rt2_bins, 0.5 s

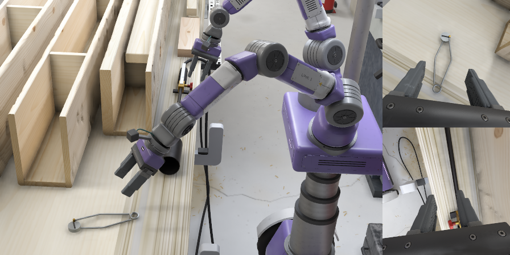R 470 -150 127, 31 17 -94, 95 -3 31, 36. L 649 478 122, 61 22 -76, 35 -94 1, 72. Camera 469 1730 1085, 1 -85 -53, -100 -3 3

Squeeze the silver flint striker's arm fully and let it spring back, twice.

1 128 128 128 128 128 128 156 128 128 128 128 128 128 61
